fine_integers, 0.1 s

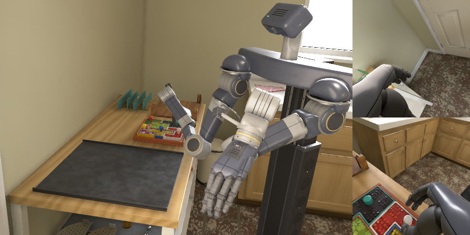R 102 -539 96, -13 -49 -86, -93 37 -7, 34, tips 13 22 124, 25 71 126, 6 71 125, -9 41 59, -21 37 59. L 582 297 280, 0 0 -100, -96 -28 0, 96, tips 15 12 123, 21 -106 124, 4 -106 125, -13 -107 122, -28 -104 102. Base. Camera 1085 788 721, -55 -76 -34, -82 56 7
10158,-53874,9607,14956,-22579,4900,3443,1335,2175,12424,2473,7117,12585,616,7119,12548,-944,4092,5921,-2054,3685,5909,58231,29651,28020,-25176,18791,43,9600,1504,1196,12309,2111,-10564,12424,399,-10617,12530,-1256,-10691,12154,-2815,-10436,10223,0,0,0

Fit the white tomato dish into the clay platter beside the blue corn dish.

10135,-53778,14219,14576,-22145,5727,6419,1435,775,12424,2397,8701,12508,615,8633,12544,-949,4000,6073,-2054,3785,5909,58218,29661,28028,-25176,18791,42,9600,1501,1195,12310,2112,-10563,12425,399,-10616,12531,-1257,-10691,12154,-2816,-10435,10223,3,0,1
